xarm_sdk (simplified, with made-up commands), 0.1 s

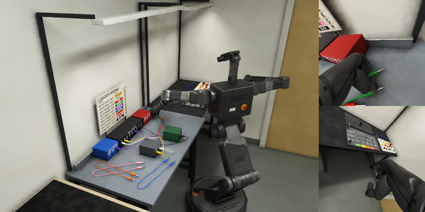R 400 -387 999, 0 0 -100, 100 8 0, 16, tips 17 25 106, 17 69 107, 6 44 74, -10 40 66, -22 39 60. L 629 374 829, 31 -5 -95, -14 -99 0, 16, tips 17 -25 107, 17 -69 107, 7 -43 74, -10 -40 66, -21 -39 59. Base. Camera -1399 1127 1947, 84 -34 -43, -38 -93 -1
right.set_servo_cartesian([400.3, -387.3, 999.1, 179.9, 0.0, 94.8])
right.set_gripper_position(144)
right.move_thumb(16.9, 25.0, 106.4)
right.move_index(17.0, 68.8, 107.5)
right.move_middle(6.2, 43.7, 74.3)
right.move_ring(-10.1, 40.4, 66.0)
right.move_little(-21.6, 39.1, 59.5)
left.set_servo_cartesian([628.8, 373.9, 829.0, 179.8, -18.2, -8.0])
left.set_gripper_position(143)
left.move_thumb(17.3, -25.1, 106.6)
left.move_index(17.3, -69.4, 107.4)
left.move_middle(6.5, -43.3, 74.2)
left.move_ring(-9.9, -40.2, 65.8)
left.move_little(-21.0, -39.4, 59.5)
base.move(0.0, 0.0, 0.0)

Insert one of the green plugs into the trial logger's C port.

right.set_servo_cartesian([400.2, -387.1, 999.2, 179.9, 0.0, 94.8])
right.set_gripper_position(147)
right.move_thumb(16.8, 24.5, 106.3)
right.move_index(16.8, 68.7, 107.2)
right.move_middle(5.9, 43.8, 74.9)
right.move_ring(-10.2, 40.4, 66.3)
right.move_little(-21.2, 39.1, 59.8)
left.set_servo_cartesian([629.3, 374.2, 818.0, 179.8, -18.3, -8.0])
left.set_gripper_position(109)
left.move_thumb(17.3, -28.1, 105.6)
left.move_index(17.3, -67.4, 107.4)
left.move_middle(6.5, -43.4, 74.0)
left.move_ring(-9.9, -40.2, 65.7)
left.move_little(-21.0, -39.7, 59.3)
